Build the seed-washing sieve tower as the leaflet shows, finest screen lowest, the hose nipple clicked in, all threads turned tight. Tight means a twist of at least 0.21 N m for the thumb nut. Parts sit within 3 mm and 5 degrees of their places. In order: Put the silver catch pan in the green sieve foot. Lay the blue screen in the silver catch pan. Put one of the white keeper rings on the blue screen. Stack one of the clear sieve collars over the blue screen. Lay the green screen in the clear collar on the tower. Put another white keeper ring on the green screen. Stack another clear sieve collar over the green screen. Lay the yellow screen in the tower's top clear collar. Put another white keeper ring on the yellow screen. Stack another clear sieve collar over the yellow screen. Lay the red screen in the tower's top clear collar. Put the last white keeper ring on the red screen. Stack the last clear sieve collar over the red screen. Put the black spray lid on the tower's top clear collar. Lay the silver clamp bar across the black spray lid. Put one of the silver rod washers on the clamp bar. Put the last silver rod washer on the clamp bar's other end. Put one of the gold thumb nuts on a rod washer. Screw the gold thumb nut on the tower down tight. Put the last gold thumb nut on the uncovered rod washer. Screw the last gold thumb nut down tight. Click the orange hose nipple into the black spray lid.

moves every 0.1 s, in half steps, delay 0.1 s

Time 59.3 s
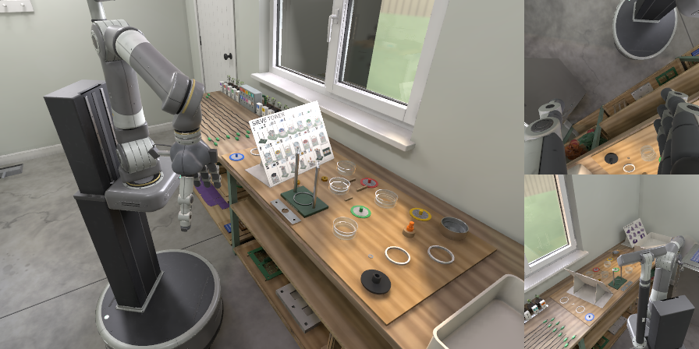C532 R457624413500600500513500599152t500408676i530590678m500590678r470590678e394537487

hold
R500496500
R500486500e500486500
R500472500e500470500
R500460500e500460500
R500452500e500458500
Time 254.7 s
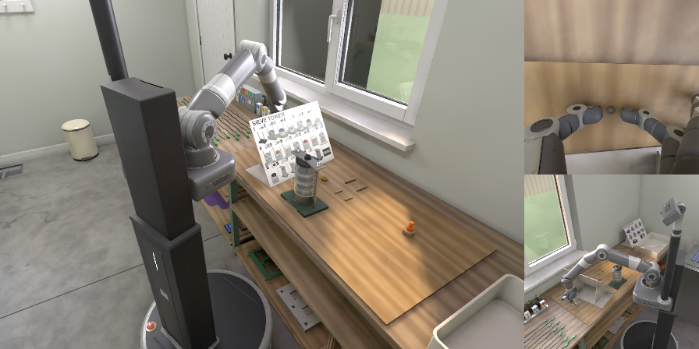C532 R516693622500600500588500548025t500475658i530624657m500523660r470625657e490561551

Rt500504500m500495500
Rt500503500m500495500
Rt500503500m500495500
Rt500504500m500495500
Rt500504500
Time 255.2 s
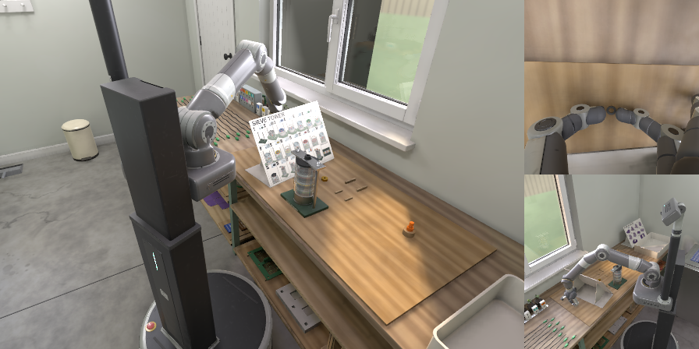C532 R516693622500600500588500548013t500479658i530624657m500516660r470625657e489561551

Rt500504500
Rt500504500
Rt500501499i500499501m500497499r500499501
Rt500502498i500493506m500495497r500493506
hold
Rt500503498i500492506m500494497r500492506
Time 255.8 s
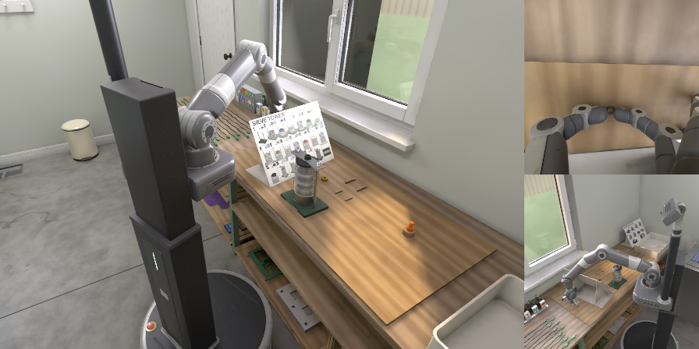C532 R516693622500600500588500548008t500481658i530623658m500513660r470623658e489561551

Ri500492506r500492506
Ri500492506m500495498r500492506
Ri500492506r500492506
R498502497
R498490497t500504498i500492505r500492505
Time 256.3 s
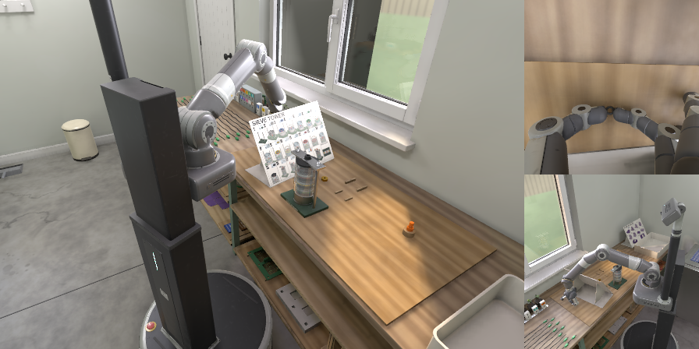C532 R517693623501600501588499548008t500481658i530616664m500513660r470616664e489561551

R498474497i500492505r500492505
R499444498i500492505r500492505
R500416500i500492505r500492505
R500390500i500492504r500492504e493442468
R500378500
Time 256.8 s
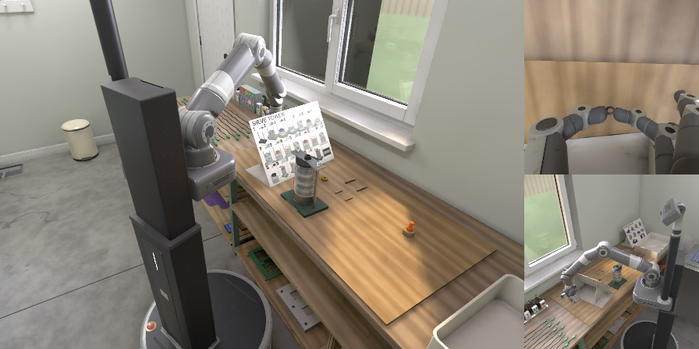C532 R516681622500600501588499548008t500481658i530606671m500513660r470606670e488553548

R500374500
R502372499
R502372496
R505374489
R508380473498502501500
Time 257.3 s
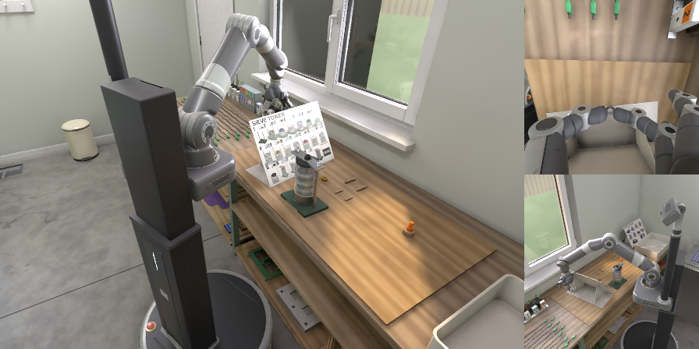C532 R516647622500600501588499548008t500481658i530600673m500513660r470600673e483537538

R513388455498506501500
R520406429498510501500
R524428407498512501500
R528456390498516501500
R529478382498520501500
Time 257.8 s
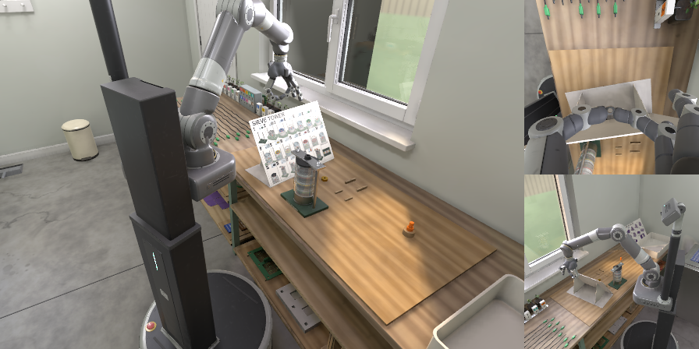C532 R520619607500600501591500542008t500481658i530600673m500513660r470600673e478521522

R533496380498522501500
R533506377498524501500
R533510377498526501500
R532510378497526499500
R532512378497528499500
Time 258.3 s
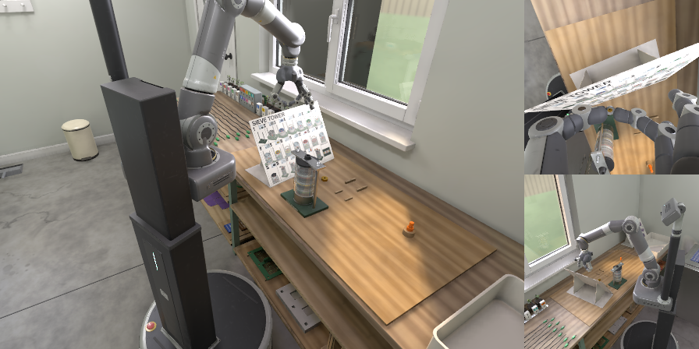C532 R529618574500600501598500522008t500481658i530600673m500513660r470600673e473510502

R532512378498528501500
R533510377498526501500
R532510378498526501500
R530510379497526499500
R531512381499526498500
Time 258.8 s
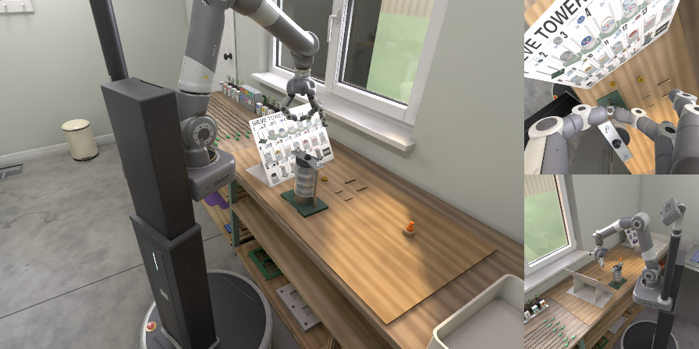C532 R537621543500600501600500499008t500481658i530600673m500513660r470600673e467505489

R533512380500524500500
R532514378498522501500
R533518380497520499500
R530524383497518499500
R525532401500514500500
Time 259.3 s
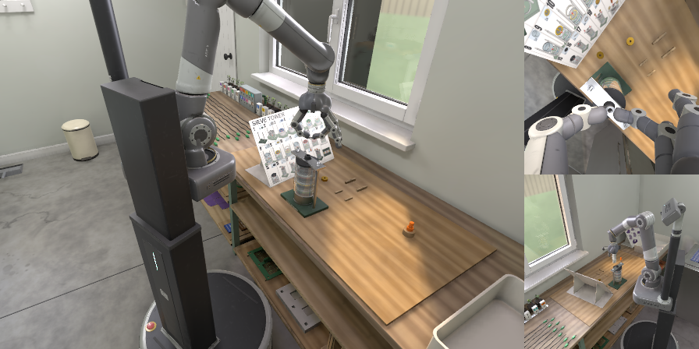C532 R546625507500600501597500474008t500481658i530600673m500513660r470600673e466504481

R520540422500510500500
R513540455
R504532485497502499500
R499518498
hold
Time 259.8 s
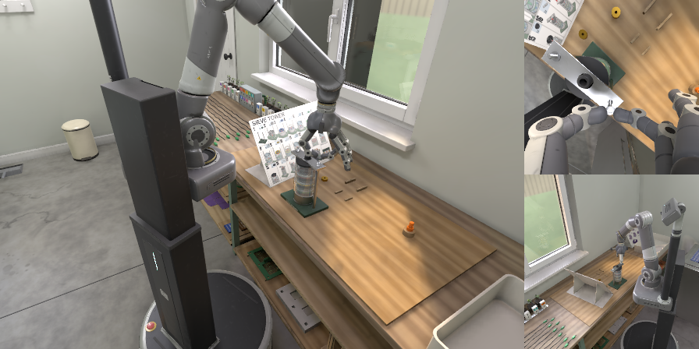C532 R551634489499600501594501466008t500481658i530600673m500513660r470600673e473505481

hold
hold
R501504502
R501510502
R500512500
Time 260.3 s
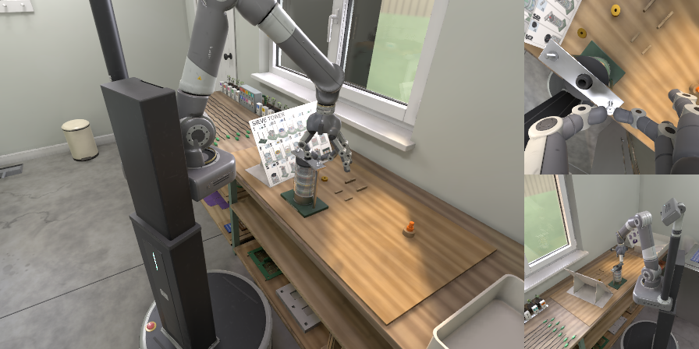C532 R551635489500600500594500466008t500481658i530600673m500513660r470600673e473506481

R498514501
R498516501
R500516500
R500514500
R500512500t500502499
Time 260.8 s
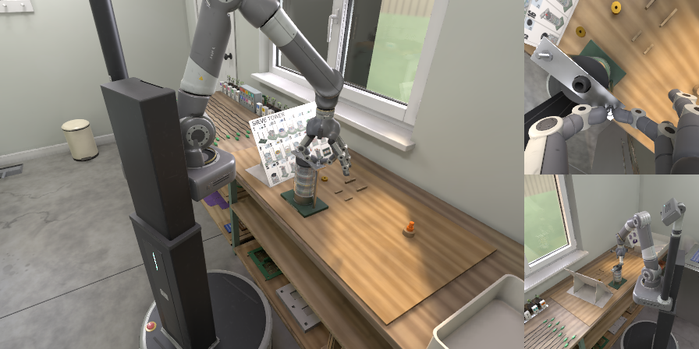C532 R551639489499600500594501466007t500482658i530600673m500512660r470600673e476507482

Rt500501500m500499500
Rt500499500m500501500
Rt500498500m500503500
Rt500496500m500504500
Rt500494500i500503498m500508500r500503499
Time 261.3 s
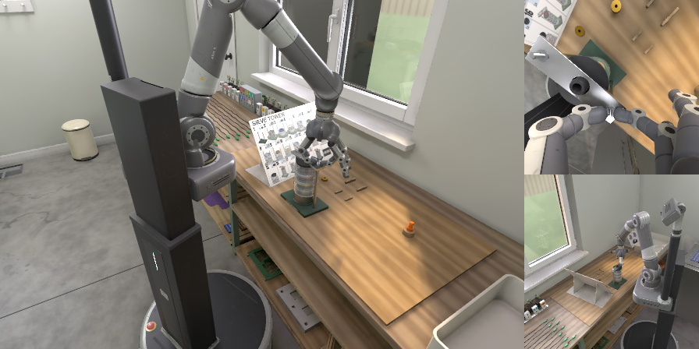C532 R551641489500600500594500466008t500481658i530600673m500513660r470600673e477507483

Ri500512493m500508500r500512493
Ri500518489m500507500r500515491
Rr500515490
Ri500511493r500512492
Ri500508494r500509493
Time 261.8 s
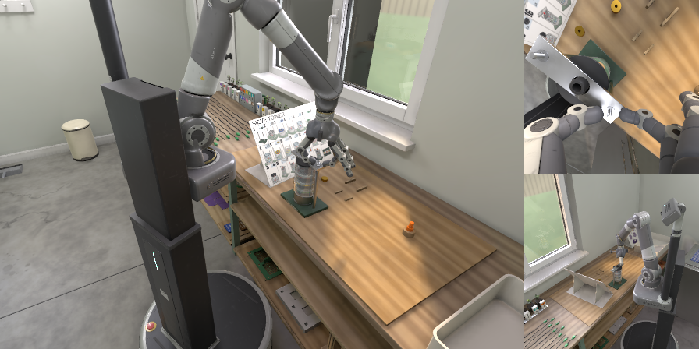C532 R551641489500600500594500466023t500476658i530615664m500522660r470614665e477507483

Ri500506495r500507495
hold
Ri500504496
Rr500501499
R500498500
R500486500i500503497
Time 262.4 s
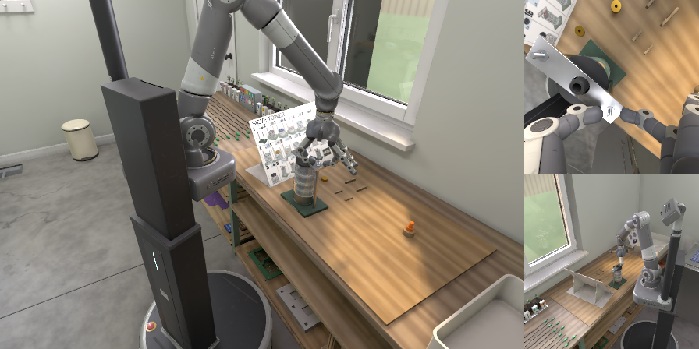C532 R551641489500600500594500466025t500475658i530621660m500523660r470624657e477507483

R502470503500498500500t500496500m500504500
R506456516500494500500t500491500m500509500
R511454531500490500500i500503497
R519474554500480500500m500506500
R528500578500466500500i500503497
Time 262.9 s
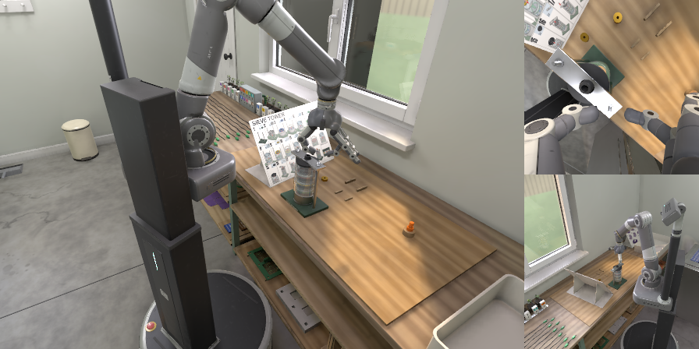C532 R553632494500600500596500472039t500468658i530620662m500530660r470625657e473506482

R534528595500452500500i500503497
R541548608500440500500i500503497e568532541
R540564610500436500500i500506494
R538574604502436499500
R534582595502444499500
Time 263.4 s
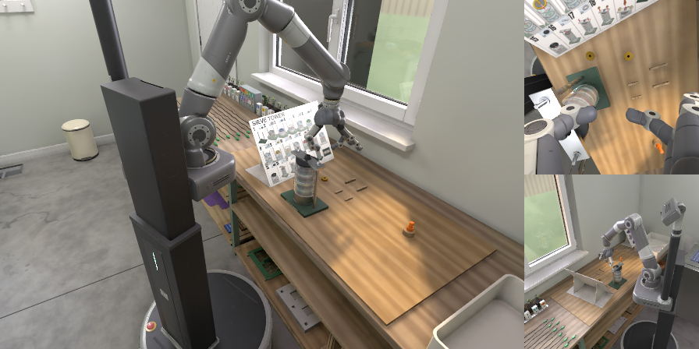C532 R562643521499600499597501523043t500466658i530618663m500532660r470625657e488513492

R529590584502456499500
R525598570503468498500
R519604554503478498500
R514602536501488497500
R509596521501492497500
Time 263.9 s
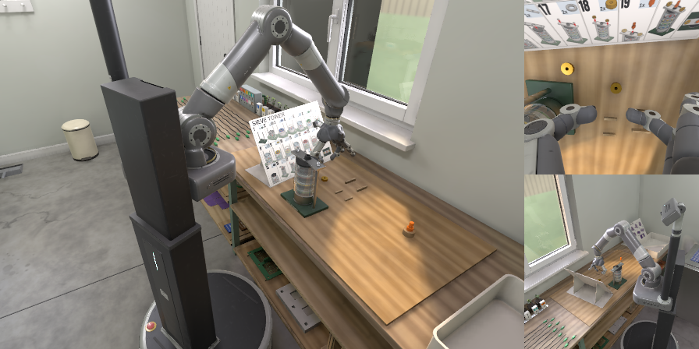C532 R569669541499600499584501554043t500466658i530619662m500532660r470625657e506530505

R504572509
R501546502
R502520499
R501506497
hold
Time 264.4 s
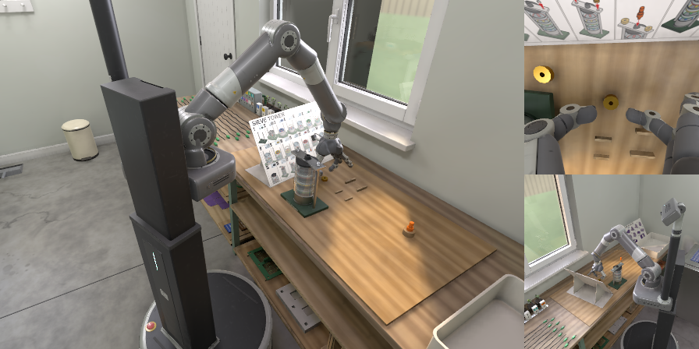C532 R570683543500600500583501556043t500466658i530619662m500532660r470625657e514540510

hold
R500514500
R500530500
R500538500
R500536500
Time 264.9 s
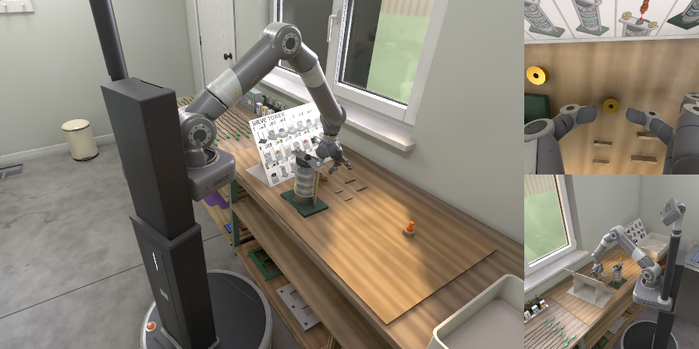C532 R570687543500600500583500556043t500466658i530619662m500532660r470625657e515542511

R500526500
R497518499
R500508500
hold
R500500500i500506494
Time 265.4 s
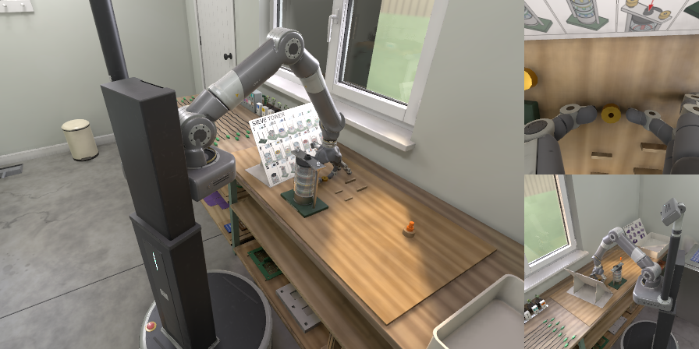C532 R570692543500600500583500556043t500466658i530619662m500532660r470625657e517546512

Rt500506500i500506495m500496500
Rt500512500m500489500
Rt500503499i500504496m500496498r500499501
Rt500505498i500498501m500492497r500493506
Rt500497500i500501499m500495500r500500499
Rt500500499i500502498m500495499r500499501
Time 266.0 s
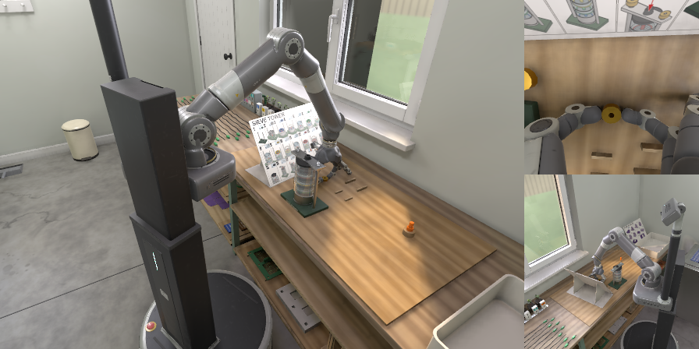C532 R570692543500600500583500556029t500472657i530621660m500525659r470623658e517546512

Rt500503498i500501499m500491497r500495504
Rt500508496i500496503m500489494r500492506
Ri500493505m500490495
Rt500509497i500493506m500489496r500492506
Ri500494505r500492505
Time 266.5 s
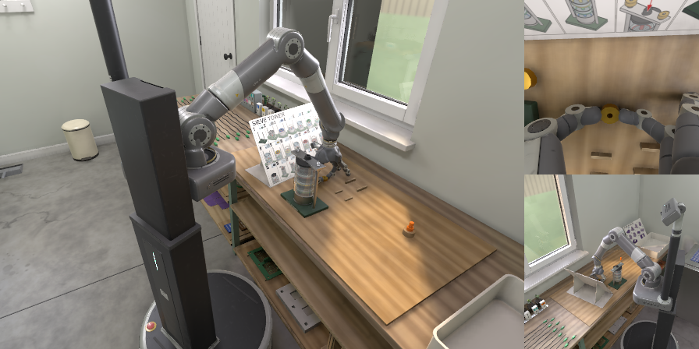C532 R571692543500600500583500556023t500473656i530616665m500520658r470616664e517545512

Rt500509498i500495504m500488496r500492505
Ri500494504m500487494r500492505
R496502498t500509497m500486494r500492505
R496490498
R496474498t500508497i500494504m500487494r500492505
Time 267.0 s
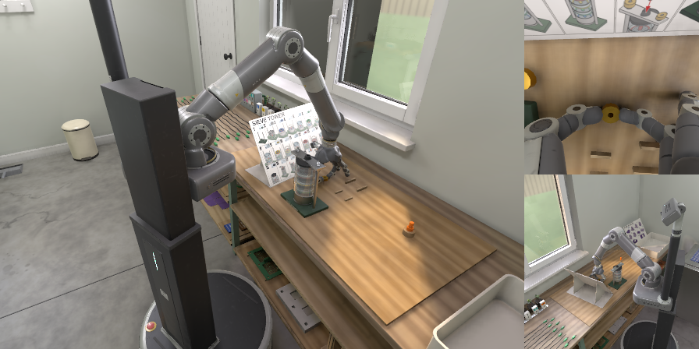C532 R571692543501600501583499556022t500475657i530612667m500520659r470611667e517545512

R498446497t500507497i500494504r500492505
R495418496499498503500i500495503m500488495r500492504
R489394491501496502500t500506498m500489495r500492504
R480384484500492500500r500493503
R470384477498486501500i500498501
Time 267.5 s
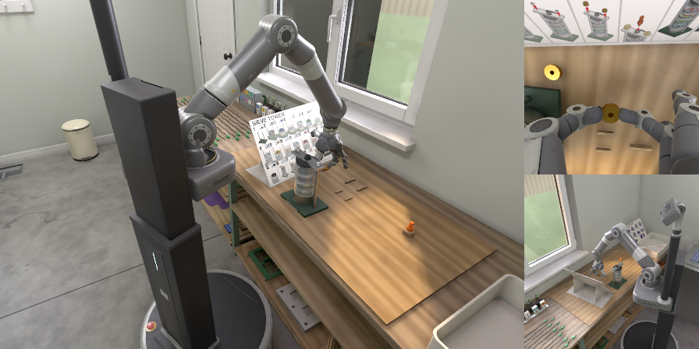C532 R569675542500600501582499557022t500475657i530604672m500521660r470599674e510534507

R459390472498480501500i500497501
R452402465498472501500t500506498
R443412458499464503500i500497501m500490496
R432418449499454503500i500496502
R423424443498446501500i500495502
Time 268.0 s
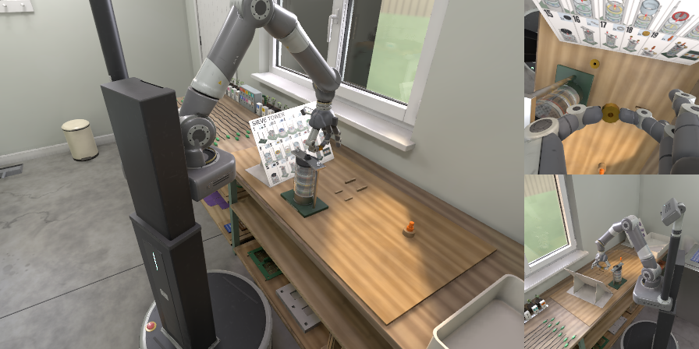C532 R557646533500600501567499574023t500474658i530601674m500520660r470595676e491515494

R421436442498446501500
R425450445497452502500
R440474453497466502500i500498501
R457496468499480503500t500505498
R477514484499490503500
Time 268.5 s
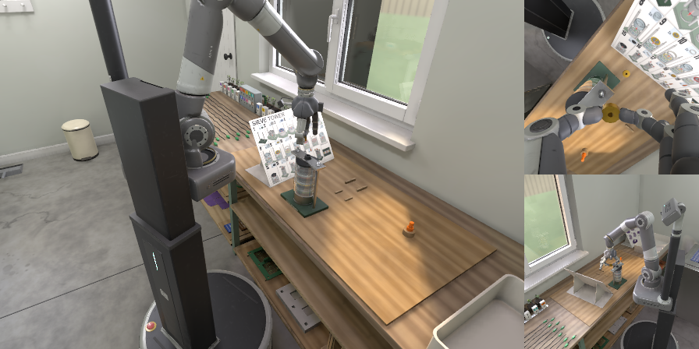C532 R539631520501600500531500595023t500474658i530595676m500521660r470595676e467504481

R491522494
R499518498
R500506500
hold
hold
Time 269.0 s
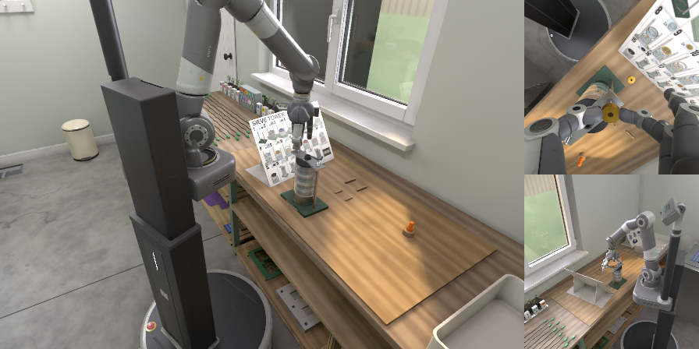C532 R535635517500600500525500597023t500474658i530594677m500521660r470595676e466504481

R500504500
R500510500
R500512500
R500514500
R500514500
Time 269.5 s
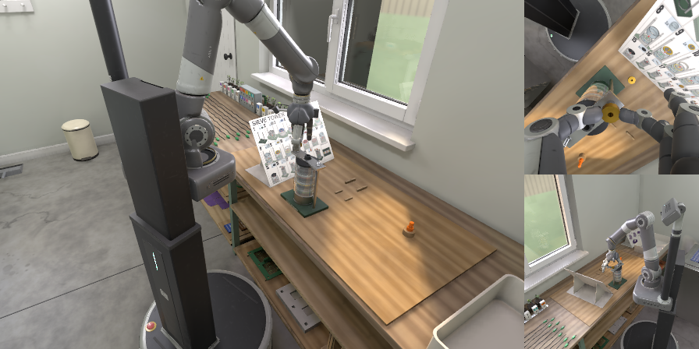C532 R535636517500600500525500597023t500474658i530594677m500521660r470595676e467504481

R499514498
R500510500
R500506500
hold
hold
